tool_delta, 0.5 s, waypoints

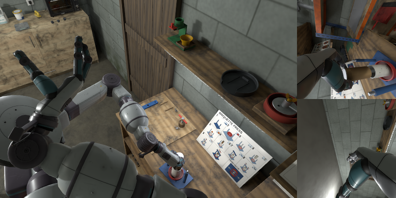R -249 284 437, -36 -60 72, 88 5 48, 119, tips 21 -14 152, 30 130 154, 6 130 155. L 169 1086 542, 55 71 44, -63 1 77, 27, tips 22 -25 153, 22 -89 154, 9 -56 79. Base. Camera 1331, -1 73 68, 100 1 0

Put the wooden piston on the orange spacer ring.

R500500500t500500500 L512498505500496500485t501477495i503522495m500500500 B500500500
